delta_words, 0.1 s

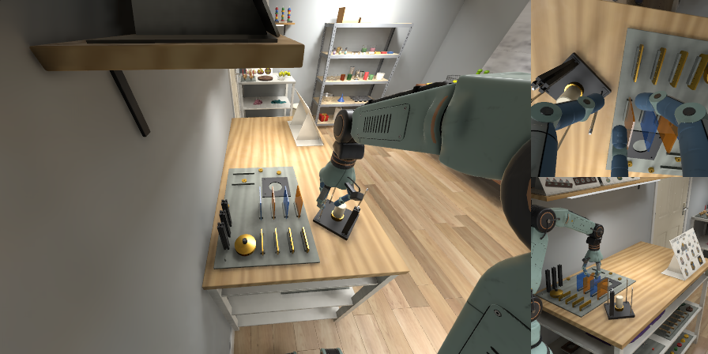R 199 428 373, -1 100 0, -95 -1 31, 39, tips 0 -27 146, 24 14 146, -24 14 146. Base. Head -5 41. Camera 657, 0 66 75, 100 0 0

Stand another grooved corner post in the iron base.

R left 63 up 1 near 8 ccw 7 tipleft 1 open 1t500500500i499500500m500500500 B500500500
